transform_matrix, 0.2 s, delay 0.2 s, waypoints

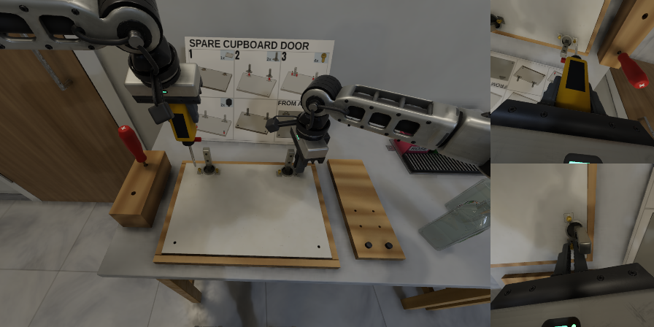R 465 -143 897, 0 0 -100, 99 12 0, 8. L 475 133 1052, 34 0 -94, 2 100 1, 42. Base. Head 0 50. Camera 117 0 1321, 64 0 -77, 0 -100 0
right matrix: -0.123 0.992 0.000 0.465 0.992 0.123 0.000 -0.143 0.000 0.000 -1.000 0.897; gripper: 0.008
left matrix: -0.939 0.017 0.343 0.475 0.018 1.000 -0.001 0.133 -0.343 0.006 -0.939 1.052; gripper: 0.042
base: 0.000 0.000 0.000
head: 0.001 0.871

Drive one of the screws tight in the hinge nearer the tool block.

right matrix: -0.124 0.992 0.000 0.464 0.992 0.124 0.002 -0.143 0.002 0.001 -1.000 0.892; gripper: 0.000
left matrix: -0.939 0.003 0.344 0.475 0.004 1.000 0.002 0.133 -0.344 0.004 -0.939 1.053; gripper: 0.032
base: 0.000 0.000 0.001
